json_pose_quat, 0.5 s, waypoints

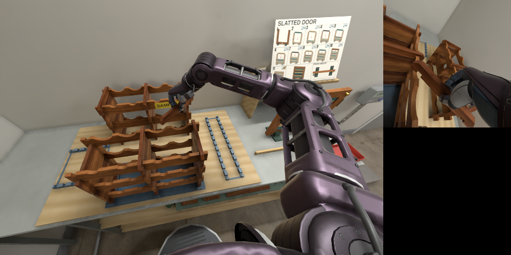R 538 -81 1167, 0 -1 -100, 71 71 -1, 6, tips 14 30 104, 19 50 105, 4 49 105, -9 36 47, -19 35 43. Base. Head -15 49. Camera 126 -23 1525, 63 -17 -76, -26 -96 0
{"arm": {"position": [0.538, -0.081, 1.167], "rotation": [0.000, 0.383, 0.924, -0.003], "gripper": 0.006, "thumb": [0.014, 0.030, 0.104], "index": [0.019, 0.050, 0.105], "middle": [0.004, 0.049, 0.105], "ring": [-0.009, 0.036, 0.047], "little": [-0.019, 0.035, 0.043]}, "base": [0.000, 0.000, 0.000], "head": [-0.267, 0.859]}

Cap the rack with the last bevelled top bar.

{"arm": {"position": [0.535, -0.078, 1.166], "rotation": [0.002, 0.381, 0.925, -0.003], "gripper": 0.000, "thumb": [0.014, 0.051, 0.095], "index": [0.018, 0.041, 0.101], "middle": [0.004, 0.037, 0.099], "little": [-0.018, 0.035, 0.043]}, "head": [-0.268, 0.859]}
